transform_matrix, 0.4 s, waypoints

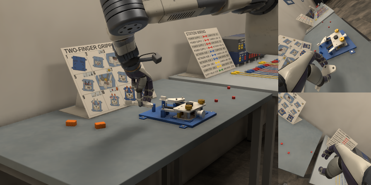R 340 -500 1131, 0 0 -100, 100 0 0, 33, tips 15 23 124, 24 71 125, 7 70 125, -10 40 66, -21 39 60. L 437 228 896, 0 0 -100, -33 95 0, 33, tips 15 -22 124, 24 -70 125, 6 -70 125, -10 -42 59, -21 -41 53. Base. Camera -419 1133 1233, 68 -70 -24, -72 -69 -2
right matrix: 0.000 1.000 0.000 0.340 1.000 0.000 0.001 -0.500 0.001 0.000 -1.000 1.131; gripper: 0.033; thumb: 0.015 0.023 0.124; index: 0.024 0.071 0.125; middle: 0.007 0.070 0.125; ring: -0.010 0.040 0.066; little: -0.021 0.039 0.060
left matrix: -0.946 -0.325 0.000 0.437 -0.325 0.946 0.004 0.228 -0.001 0.003 -1.000 0.896; gripper: 0.033; thumb: 0.015 -0.022 0.124; index: 0.024 -0.070 0.125; middle: 0.006 -0.070 0.125; ring: -0.010 -0.042 0.059; little: -0.021 -0.041 0.053
base: 0.000 0.000 0.000

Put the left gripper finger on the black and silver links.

right matrix: 0.000 1.000 0.000 0.340 1.000 0.000 0.002 -0.500 0.002 0.000 -1.000 1.130; ring: -0.010 0.040 0.065; little: -0.021 0.039 0.059
left matrix: -0.970 0.243 -0.002 0.450 0.243 0.970 0.003 0.147 0.002 0.003 -1.000 0.897; gripper: 0.019; thumb: 0.016 -0.029 0.123; index: 0.024 -0.067 0.125; middle: 0.006 -0.067 0.124; ring: -0.010 -0.042 0.058
